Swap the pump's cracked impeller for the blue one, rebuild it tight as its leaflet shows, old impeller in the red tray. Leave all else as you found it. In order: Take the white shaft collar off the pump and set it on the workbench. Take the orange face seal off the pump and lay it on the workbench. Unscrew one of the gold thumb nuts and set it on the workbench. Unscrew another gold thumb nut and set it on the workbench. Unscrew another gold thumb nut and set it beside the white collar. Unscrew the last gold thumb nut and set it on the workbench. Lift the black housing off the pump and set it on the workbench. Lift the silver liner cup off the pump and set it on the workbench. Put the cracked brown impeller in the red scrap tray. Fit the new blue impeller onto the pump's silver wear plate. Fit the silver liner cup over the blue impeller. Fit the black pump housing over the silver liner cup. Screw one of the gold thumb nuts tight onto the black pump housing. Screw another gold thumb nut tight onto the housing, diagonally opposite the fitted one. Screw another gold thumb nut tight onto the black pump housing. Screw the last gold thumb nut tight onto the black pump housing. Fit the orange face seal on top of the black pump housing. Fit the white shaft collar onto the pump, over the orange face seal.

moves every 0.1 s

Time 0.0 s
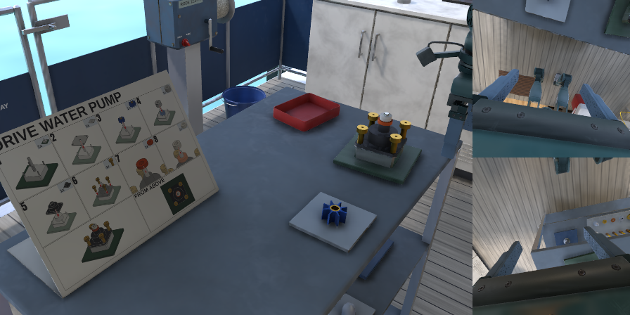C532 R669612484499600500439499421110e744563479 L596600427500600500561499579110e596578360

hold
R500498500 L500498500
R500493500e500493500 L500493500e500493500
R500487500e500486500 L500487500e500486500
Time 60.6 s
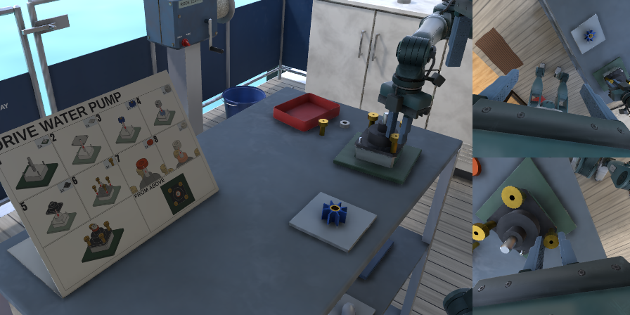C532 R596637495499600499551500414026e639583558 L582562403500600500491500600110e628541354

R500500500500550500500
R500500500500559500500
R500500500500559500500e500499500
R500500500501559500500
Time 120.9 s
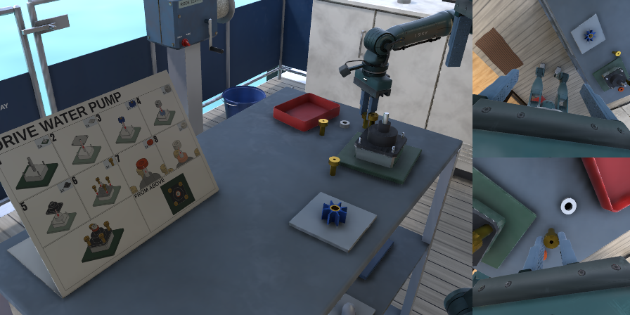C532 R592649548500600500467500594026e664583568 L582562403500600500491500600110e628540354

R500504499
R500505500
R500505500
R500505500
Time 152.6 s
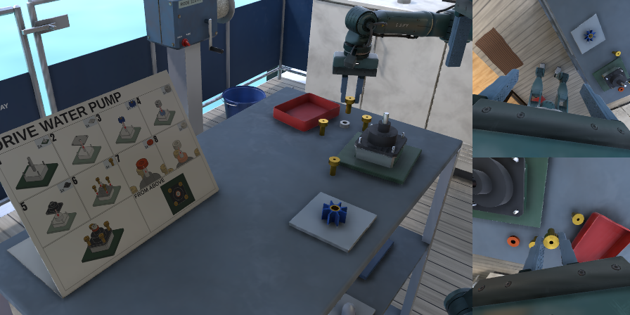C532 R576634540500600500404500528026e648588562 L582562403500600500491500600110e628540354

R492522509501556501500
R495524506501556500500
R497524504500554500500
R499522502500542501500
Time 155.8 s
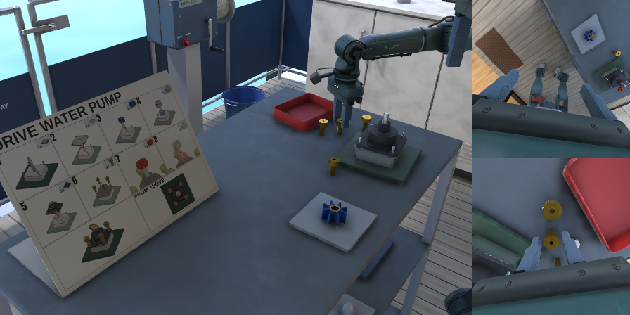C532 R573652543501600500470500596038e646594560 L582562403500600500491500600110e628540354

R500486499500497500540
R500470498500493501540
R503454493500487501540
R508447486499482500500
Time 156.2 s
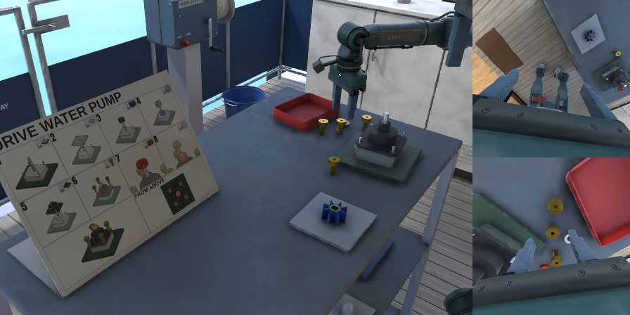C532 R574640541500600501460499592065e646591560 L582562403500600500491500600110e628540354

R516450473499480500500
R523460461499480500500
R529475451500480500500
R531490447500480499500
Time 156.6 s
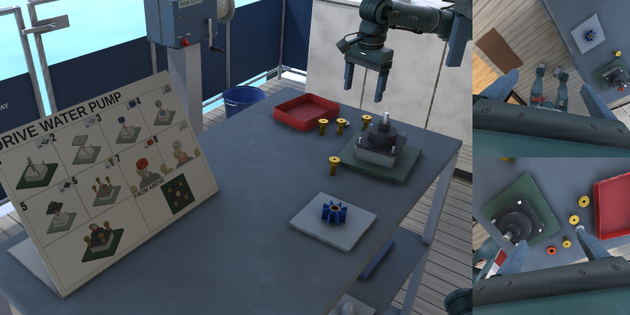C532 R583622526499600500435499576087e647587561 L582562403500600500491500600110e627540354

R528506452499480499500
R522518463499481500500
R513523479499487500500
R505521492499493499500
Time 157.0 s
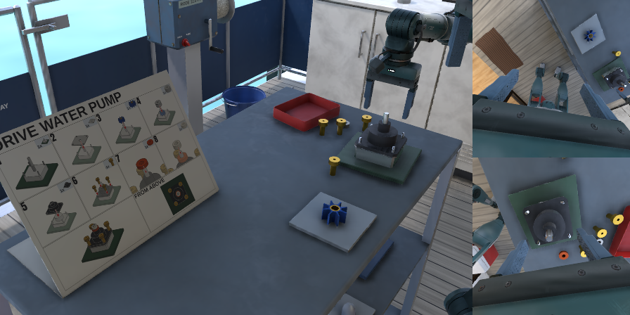C532 R592628510499600500417499556087e646590561 L582562403500600500491500600110e627540354

R501513499
hold
hold
hold
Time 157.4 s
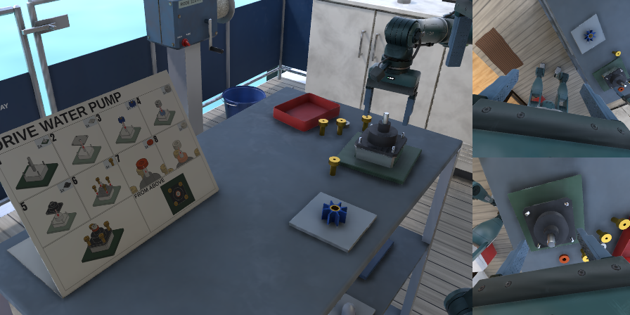C532 R593631510499600500416500554087e647590561 L582562403500600500491499600110e628540354

R500511499
R500521499
R500526500
R500524500
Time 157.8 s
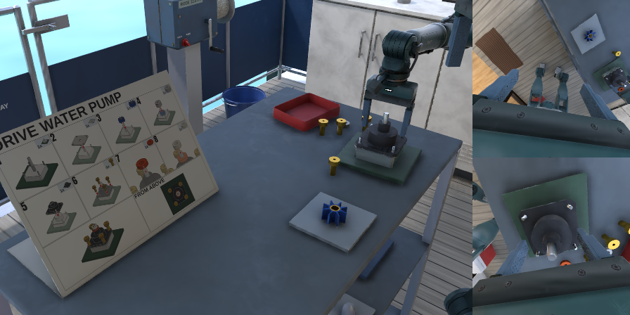C532 R592639510500600500416500554087e647592561 L582562403500600500491499600110e628540354

R500518500
R500512500
R500506500
R500502500
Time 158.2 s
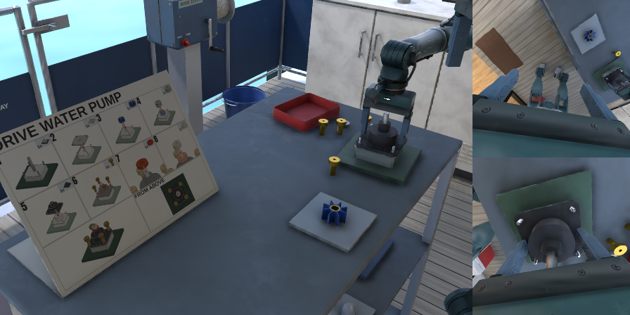C532 R592644510499600500416500554087e648593561 L582562403500600501491499600110e628540354

hold
R500500500500500500460
R500500500500500500460
R500500500500500500460
R500500500500500500460
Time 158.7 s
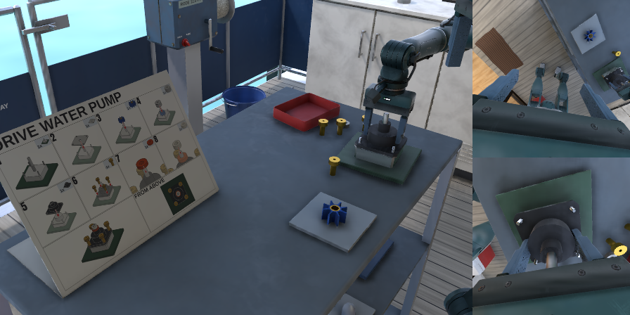C532 R592644510499600500416500554072e648593561 L582562403500600500491500600110e628540354

R500500500500500500490
R500500500500500500490
R500500500500500500490
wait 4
R500488500
R500476500
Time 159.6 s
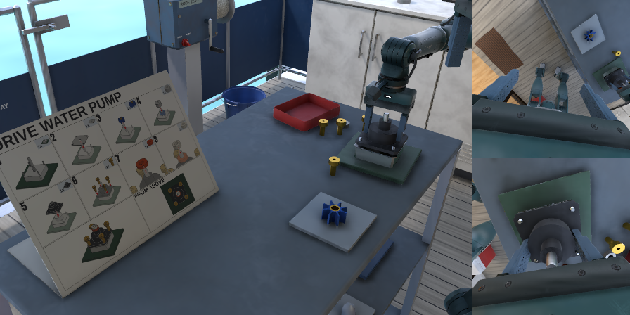C532 R592641510499600499416500554072e648593561 L582562403500600500491500600110e628540354

R500470500
R500469500
R500469500
R499469500
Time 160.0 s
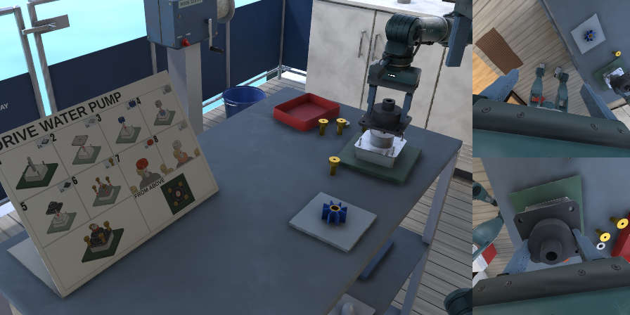C532 R593628510499600500416500554072e646590561 L582562403500600500491500600110e628540354

R496471500
R489474502
R472483508e484493492
R455493513e477490487
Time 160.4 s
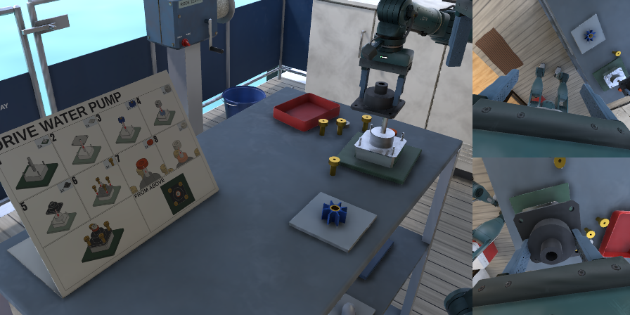C532 R584618512500600499416500554072e641588558 L582561403500600500491500600110e628540354

R445502515
R443511515
R447524515
R453535513
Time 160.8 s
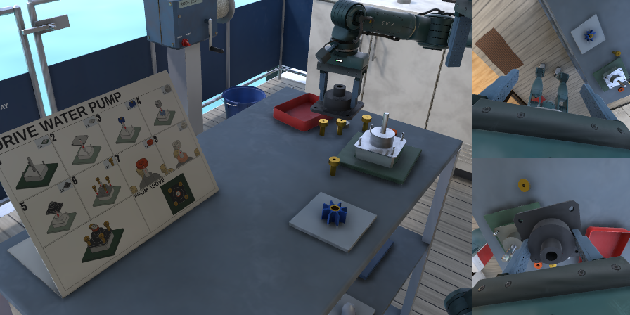C532 R561625518500600499416501554072e629588549 L582562403500600500491500600110e628540354

R463546511
R474553508
R485552505501500502500
R493546502
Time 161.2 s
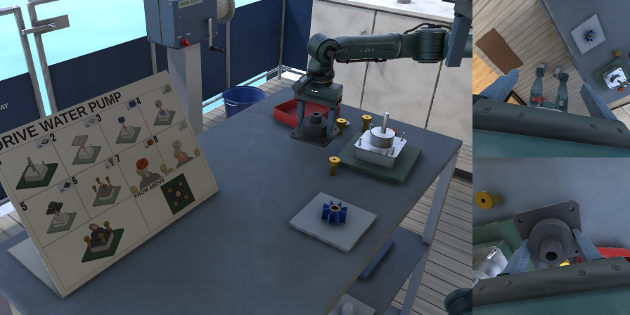C532 R551647521499600499416500554072e624594542 L582562403500600500491500600110e628540354

R498533501
R500522501
R500513500
R500507500
